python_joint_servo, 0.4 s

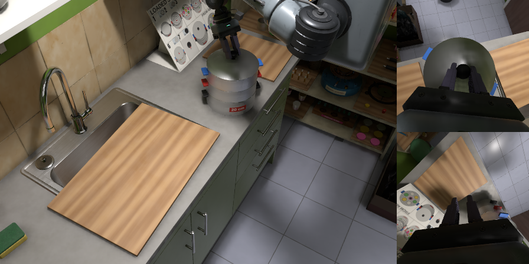R joints 111 62 -122 125 -74 1 84, 380 -315 281, 0 0 -100, -91 42 0, 22. L joints 98 -18 -131 65 -75 52 139, 381 -27 231, -50 23 -84, 42 91 0, 30. Torso joints 665. Base. Camera -164 1062 1138, 36 -56 -74, -85 -53 -1
right.servo_j([1.939, 1.086, -2.132, 2.176, -1.283, 0.011, 1.472])
right.gripper.move(0.022)
left.servo_j([1.702, -0.322, -2.281, 1.135, -1.308, 0.903, 2.433])
left.gripper.move(0.030)
torso.move(0.665)
base.move(0.000, 0.000, 0.000)

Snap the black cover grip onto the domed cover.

left.servo_j([1.702, -0.322, -2.281, 1.136, -1.308, 0.901, 2.434])
left.gripper.move(0.046)
